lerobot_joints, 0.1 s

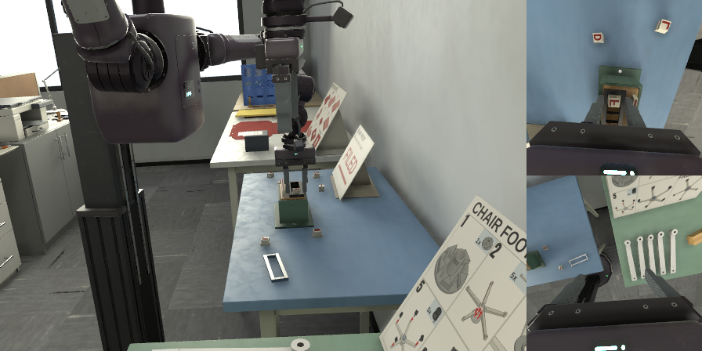R joints -4 136 18 118 -74 45 134, 392 -329 1181, 0 0 -100, 0 -100 0, 110. L joints 92 50 -116 123 -69 -12 79, 353 186 881, 0 0 -100, -99 -14 0, 37. Torso joints 770. Base. Camera 464 -1046 1313, -16 94 -30, 99 14 -6
{"right_j1.pos": -4.3, "right_j2.pos": 135.7, "right_j3.pos": 18.2, "right_j4.pos": 117.6, "right_j5.pos": -73.5, "right_j6.pos": 44.5, "right_j7.pos": 133.9, "right_grip.pos": 100, "left_j1.pos": 92.2, "left_j2.pos": 49.7, "left_j3.pos": -115.8, "left_j4.pos": 123.0, "left_j5.pos": -68.6, "left_j6.pos": -11.9, "left_j7.pos": 78.7, "left_grip.pos": 34, "t1.pos": 770.3, "forward.pos": 0.0, "left.pos": 0.0, "turn_left.pos": 0.0}

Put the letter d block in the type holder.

{"right_j1.pos": -4.2, "right_j2.pos": 135.7, "right_j3.pos": 18.2, "right_j4.pos": 117.6, "right_j5.pos": -73.5, "right_j6.pos": 44.5, "right_j7.pos": 133.9, "right_grip.pos": 100, "left_j1.pos": 92.4, "left_j2.pos": 49.7, "left_j3.pos": -115.7, "left_j4.pos": 123.2, "left_j5.pos": -68.8, "left_j6.pos": -11.8, "left_j7.pos": 78.9, "left_grip.pos": 34, "t1.pos": 770.4, "forward.pos": 0.0, "left.pos": -0.1, "turn_left.pos": 0.0}
